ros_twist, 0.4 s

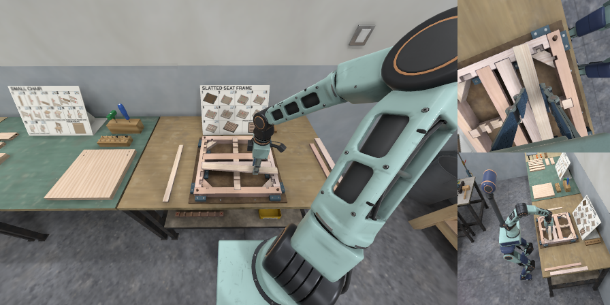R 421 8 97, 0 0 -100, -100 9 0, 33. Base. Head 0 49. Camera -2 135 688, 66 0 -75, 0 -100 0

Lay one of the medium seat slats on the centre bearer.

twist: {linear: {x: -0.001, y: 0.022, z: -0.027}, angular: {x: 0.01, y: 0.01, z: 0.18}}
gripper: {position: 0.024}
cmd_vel: {linear: {x: 0.000, y: 0.000}, angular: {z: 0.000}}
head: {pan: 0.00, tilt: 0.00}
